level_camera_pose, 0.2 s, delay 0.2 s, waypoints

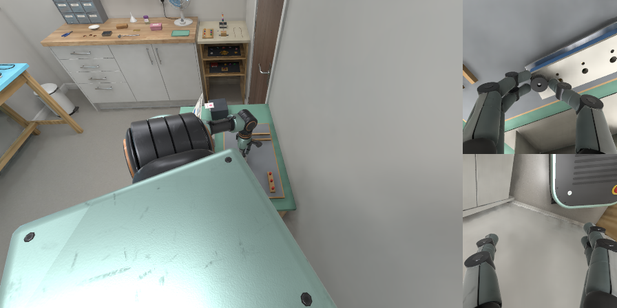R 234 1055 -258, 4 100 -2, -41 4 91, 126, tips 0 -75 146, 12 74 147, -12 74 147. L 61 744 537, 0 100 0, -47 0 -88, 26, tips 0 22 145, 12 -21 147, -12 -21 147. Base. Head 65 54. Camera 1682, 0 81 59, 100 0 0
R558764186504600498459504591126t500500500i500500500m500500500 L515686384500600500453500412026t500500500i500500500m500500500 B500500500 E500500

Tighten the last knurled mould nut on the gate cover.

R558764186505600498458504591126 L515686384501600500540500408026t500499500 E499500
